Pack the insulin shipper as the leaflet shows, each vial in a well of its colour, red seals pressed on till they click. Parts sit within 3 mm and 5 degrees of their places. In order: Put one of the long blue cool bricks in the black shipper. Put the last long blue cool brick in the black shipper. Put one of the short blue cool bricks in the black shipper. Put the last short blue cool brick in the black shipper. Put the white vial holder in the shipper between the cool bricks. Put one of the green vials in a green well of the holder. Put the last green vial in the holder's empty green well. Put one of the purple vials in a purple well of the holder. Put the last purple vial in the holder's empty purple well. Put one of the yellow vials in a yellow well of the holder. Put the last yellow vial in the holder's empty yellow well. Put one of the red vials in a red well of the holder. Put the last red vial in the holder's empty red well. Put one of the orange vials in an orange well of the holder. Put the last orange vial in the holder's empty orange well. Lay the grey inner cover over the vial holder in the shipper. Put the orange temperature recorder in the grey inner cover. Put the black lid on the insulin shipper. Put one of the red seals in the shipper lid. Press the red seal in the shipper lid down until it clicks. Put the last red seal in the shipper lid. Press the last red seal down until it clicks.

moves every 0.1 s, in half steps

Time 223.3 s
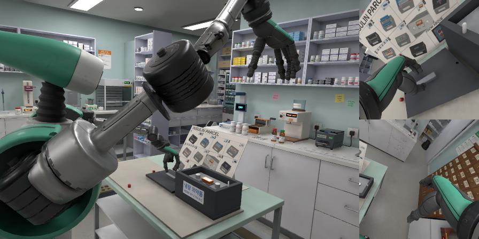C508 R561486418500600500593500537096t515488623i521606624m504606625r487607622l472604602e500492356 L497606553499600500418499443032t515477624i523430625m506429625r491460566l479461560e394539524

L500498500
hold
L500512500i500499500
L502538499t501490499i500503500m500505499r500500499l500500499
L502550499t500498500i500501500m500502500r500500501l501500500
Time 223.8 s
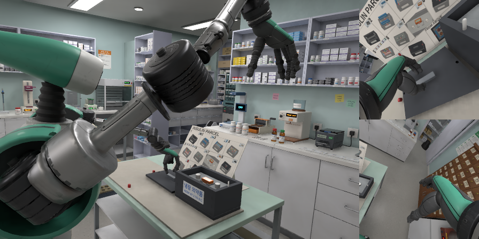C508 R561486418500600500593500537096t515488623i521606624m504606625r487607622l472604602e500492356 L497610553499600500418499443030t515475624i523430625m506430625r491460565l479461559e395539524

L499540498t501494499i500502500m500503499r499500500l501500500
L497524499t502484495i499508498m500509497r499500498l500500498
L500510500t500502500i500501500m500500501r499500500l499500500
Lr500500501l500500501
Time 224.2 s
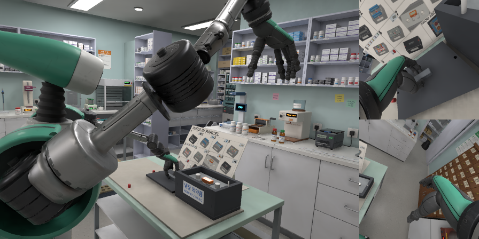C508 R561486418500600500593500537096t515488623i521606624m504606625r487607622l472604602e500492356 L497616553499600500418499443015t516466622i523435624m506436624r490460564l479461558e397540524

Lt499510503m500496502
Lt500505501
Lt500496501i500503501m500505500
Lt500494500
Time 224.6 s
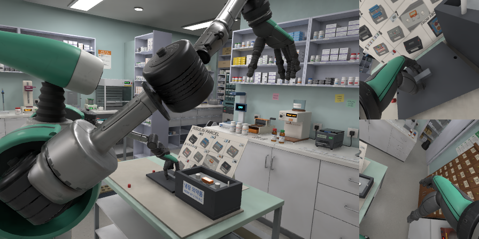C508 R561486418500600500593500537096t515488623i521606624m504606625r487607622l472604602e500492356 L497616553499600500418499443026t515474625i523433625m506433626r490460566l479461560e397540524

Lt500494500i500504500m500506500
Lt500494500i500506500m500501500
Lt500495500i500506500
Lt500495500i500506500
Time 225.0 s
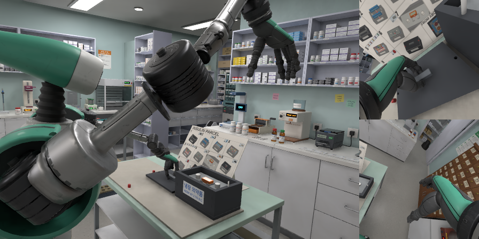C508 R561486418500600500593500537096t515488623i521606624m504606625r487607622l472604602e500492356 L497615552499600500418499443016t515468625i524438626m506437626r490460566l479461560e397540524

Lt500496499i500502499m500504499r500500499l500500499
Lt501494497i499503498m500505498r500500497l500500497
hold
Lm500503499r500500497
